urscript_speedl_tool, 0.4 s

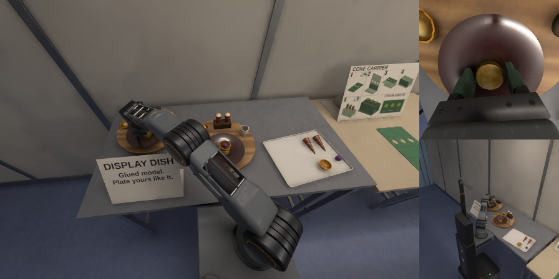R -324 595 521, -11 94 31, 94 0 34, 59. Base. Head -4 52. Camera 650, 0 79 62, 100 0 0

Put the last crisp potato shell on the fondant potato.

speedl(in_tool([0.016, 0.060, -0.133, -0.03, 0.01, 0.08]), a=5)
rq_move(87)
set_base([0.000, 0.000, 0.000])
set_head([0.00, 0.00])
